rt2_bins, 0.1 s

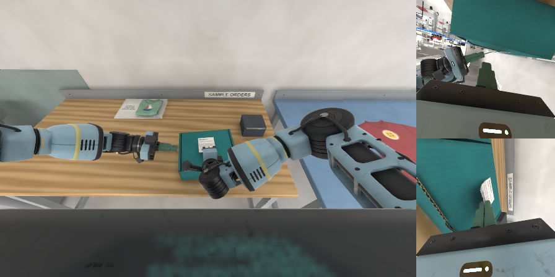R 457 1 124, 86 9 -50, 50 5 87, 0. L 461 141 141, 5 -96 -28, 100 6 -2, 0. Base. Head 0 50. Camera 107 0 626, 64 0 -77, 0 -100 0

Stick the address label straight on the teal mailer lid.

0 127 128 127 128 128 128 252 133 123 127 134 128 129 255 128 128 128 128 128
